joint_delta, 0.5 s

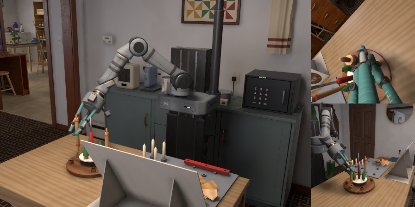R joints -32 82 45 102 -71 -41 54, 667 -218 151, 77 -3 -64, -3 -100 1, 24. Torso joints 762. Base. Camera 1651 778 675, -83 -48 -27, -51 86 2

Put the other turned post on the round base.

R477523547468514503479489 T498 B500500500
